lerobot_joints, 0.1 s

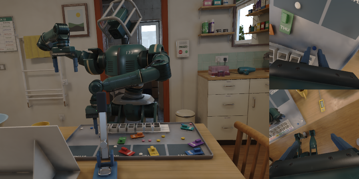R joints 135 55 -107 117 -58 97 -120, 352 -224 1111, 0 0 -100, 0 -100 0, 110. L joints 83 14 -97 82 -95 80 -91, 478 18 835, 0 0 -100, 35 -94 0, 24. Torso joints 362. Base. Camera 1239 435 1191, -94 -30 -19, -29 95 -5
{"right_j1.pos": 135.4, "right_j2.pos": 55.1, "right_j3.pos": -106.9, "right_j4.pos": 117.1, "right_j5.pos": -58.1, "right_j6.pos": 97.5, "right_j7.pos": -119.8, "right_grip.pos": 100, "left_j1.pos": 83.0, "left_j2.pos": 14.2, "left_j3.pos": -97.3, "left_j4.pos": 81.9, "left_j5.pos": -95.4, "left_j6.pos": 80.3, "left_j7.pos": -90.7, "left_grip.pos": 22, "t1.pos": 361.6, "forward.pos": 0.0, "left.pos": 0.0, "turn_left.pos": 0.0}

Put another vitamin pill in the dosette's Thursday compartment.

{"right_j1.pos": 135.4, "right_j2.pos": 55.1, "right_j3.pos": -106.9, "right_j4.pos": 117.1, "right_j5.pos": -58.1, "right_j6.pos": 97.4, "right_j7.pos": -119.8, "right_grip.pos": 100, "left_j1.pos": 82.5, "left_j2.pos": 14.1, "left_j3.pos": -97.6, "left_j4.pos": 81.8, "left_j5.pos": -96.0, "left_j6.pos": 79.5, "left_j7.pos": -90.7, "left_grip.pos": 22, "t1.pos": 361.6, "forward.pos": -0.1, "left.pos": 0.1, "turn_left.pos": 0.0}
